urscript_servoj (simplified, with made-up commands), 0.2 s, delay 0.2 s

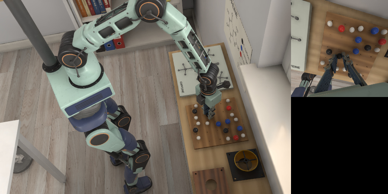R joints 27 56 -11 100 22 26 -61, 433 -288 38, 0 0 -100, 14 -99 0, 21. Torso joints 420. Base. Camera 30 -906 1260, 13 57 -81, 88 -44 -16
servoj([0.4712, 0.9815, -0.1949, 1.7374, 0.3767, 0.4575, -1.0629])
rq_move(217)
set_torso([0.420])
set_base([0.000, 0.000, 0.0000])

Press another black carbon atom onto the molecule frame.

servoj([0.4502, 0.9370, -0.2082, 1.7572, 0.3690, 0.4837, -1.0458])
rq_move(255)
